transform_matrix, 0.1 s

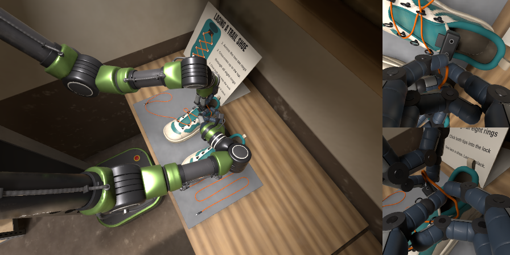R 589 -91 170, 43 81 -40, 83 -53 -19, 0, tips 0 -8 145, 12 6 145, -12 -21 98. L 588 -55 183, -2 -3 -100, 95 31 -3, 0, tips 0 8 145, 12 -6 145, -12 21 97. Base. Camera 356 -367 800, 19 36 -91, 88 -47 0
right matrix: 0.359 0.830 0.426 0.589 0.250 -0.526 0.813 -0.091 0.899 -0.186 -0.396 0.170; gripper: 0.000; thumb: 0.000 -0.008 0.145; index: 0.012 0.006 0.145; middle: -0.012 -0.021 0.098
left matrix: -0.307 0.951 -0.023 0.588 0.951 0.306 -0.034 -0.055 -0.025 -0.032 -0.999 0.183; gripper: 0.000; thumb: 0.000 0.008 0.145; index: 0.012 -0.006 0.145; middle: -0.012 0.021 0.097
base: 0.000 0.000 0.000

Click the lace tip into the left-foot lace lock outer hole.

right matrix: 0.360 0.830 0.426 0.589 0.250 -0.526 0.813 -0.091 0.899 -0.186 -0.397 0.170; thumb: 0.000 -0.007 0.145; index: 0.012 0.004 0.145; middle: -0.012 -0.022 0.097
left matrix: -0.307 0.952 -0.023 0.587 0.951 0.306 -0.034 -0.055 -0.025 -0.032 -0.999 0.183; thumb: 0.000 0.007 0.144; index: 0.012 -0.004 0.144
